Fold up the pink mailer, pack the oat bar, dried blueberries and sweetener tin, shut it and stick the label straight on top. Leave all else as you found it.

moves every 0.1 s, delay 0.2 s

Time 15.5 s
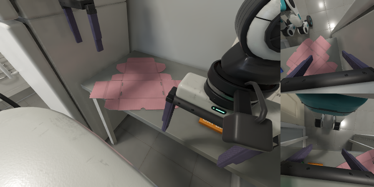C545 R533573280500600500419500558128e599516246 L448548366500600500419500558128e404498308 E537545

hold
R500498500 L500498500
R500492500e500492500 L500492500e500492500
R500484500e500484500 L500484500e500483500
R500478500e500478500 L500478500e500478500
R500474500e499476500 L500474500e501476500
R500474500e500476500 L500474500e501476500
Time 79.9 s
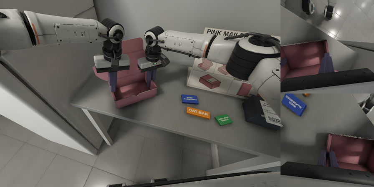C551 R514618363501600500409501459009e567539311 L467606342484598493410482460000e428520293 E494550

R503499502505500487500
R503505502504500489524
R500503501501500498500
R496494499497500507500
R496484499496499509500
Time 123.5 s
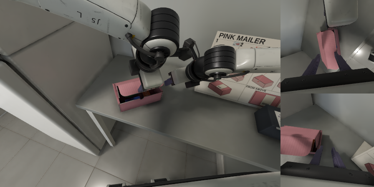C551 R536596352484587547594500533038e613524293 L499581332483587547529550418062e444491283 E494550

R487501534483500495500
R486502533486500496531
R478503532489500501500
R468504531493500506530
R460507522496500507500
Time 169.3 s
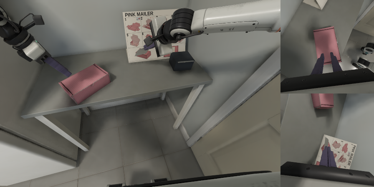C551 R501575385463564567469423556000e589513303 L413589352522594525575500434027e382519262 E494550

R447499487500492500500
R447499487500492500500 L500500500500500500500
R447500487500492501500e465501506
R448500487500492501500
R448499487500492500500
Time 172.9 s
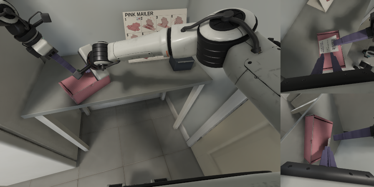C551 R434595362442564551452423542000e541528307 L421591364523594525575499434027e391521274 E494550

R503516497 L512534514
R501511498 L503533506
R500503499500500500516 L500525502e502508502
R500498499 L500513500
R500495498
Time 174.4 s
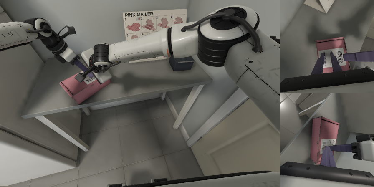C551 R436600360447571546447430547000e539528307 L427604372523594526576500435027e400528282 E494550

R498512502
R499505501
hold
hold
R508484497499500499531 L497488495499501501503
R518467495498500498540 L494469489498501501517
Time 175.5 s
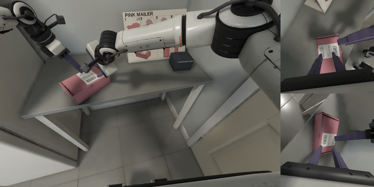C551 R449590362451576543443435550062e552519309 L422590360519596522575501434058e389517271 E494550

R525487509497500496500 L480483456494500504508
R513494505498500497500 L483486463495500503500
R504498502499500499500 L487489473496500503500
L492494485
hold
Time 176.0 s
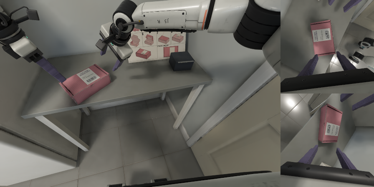C551 R462583367457582538438443554080e558517309 L412581338512598515575501434080e379513256 E494550

L500501499
hold
hold
hold
hold
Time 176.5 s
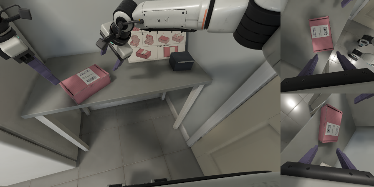C551 R462583367457582538439443554080e558517309 L411581335511598513575500434080e379513255 E494550

hold
hold
hold
hold
hold
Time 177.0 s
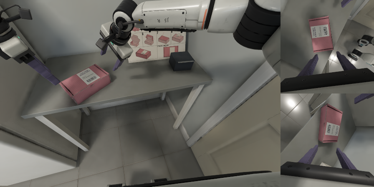C551 R462583367457582538439443554080e558517309 L411581335511598513575500434080e379513255 E494550

hold
hold
hold
hold
hold
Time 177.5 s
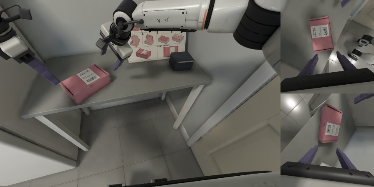C551 R462583367457582538439443554080e558517309 L411581335511598513575500434080e379513255 E494550

done
